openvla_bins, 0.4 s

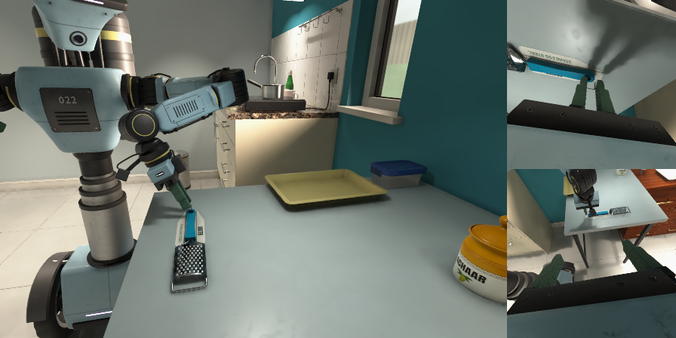R -538 -79 486, 83 46 32, 23 23 -94, 110. L -169 82 626, 39 84 39, -21 -33 92, 17. Camera 328, 2 -94 -34

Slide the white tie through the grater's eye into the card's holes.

128 128 128 128 128 128 255 127 138 131 128 128 128 30
